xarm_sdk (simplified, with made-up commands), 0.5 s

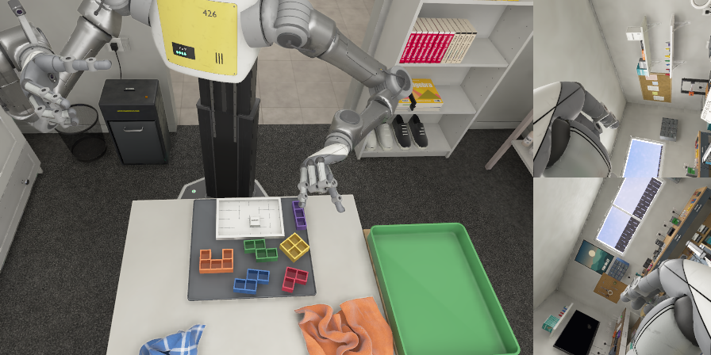R 557 -22 675, -2 99 14, 100 2 -4, 104, tips 9 -10 133, 25 112 135, 7 113 135, -11 113 131. L 505 415 424, 89 30 -35, -46 68 -58, 73, tips 9 10 133, 17 -111 135, 6 -47 80, -11 -44 71. Base. Camera 976 371 1087, -61 -10 -79, -25 97 6
right.set_servo_cartesian([557.0, -22.3, 674.6, -14.4, -81.5, -74.5])
right.set_gripper_position(850)
right.move_thumb(8.8, -9.9, 133.1)
right.move_index(24.9, 112.2, 134.9)
right.move_middle(6.5, 112.7, 135.3)
right.move_ring(-11.4, 113.1, 131.3)
left.set_servo_cartesian([504.9, 415.2, 423.9, -121.2, 47.6, -95.3])
left.set_gripper_position(595)
left.move_thumb(8.7, 10.2, 133.0)
left.move_index(16.7, -110.6, 134.8)
left.move_middle(6.4, -46.6, 79.9)
left.move_ring(-10.5, -43.7, 71.3)
base.move(0.0, 0.0, 0.0)

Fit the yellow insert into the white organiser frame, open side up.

right.set_servo_cartesian([556.9, -22.4, 674.4, -14.3, -81.4, -74.6])
left.set_servo_cartesian([440.7, 411.1, 199.3, -157.0, 1.1, -85.5])
left.set_gripper_position(598)
left.move_thumb(8.8, 9.9, 133.1)
left.move_index(16.6, -112.5, 134.8)
left.move_middle(6.3, -46.9, 80.6)
left.move_ring(-10.6, -43.3, 71.4)
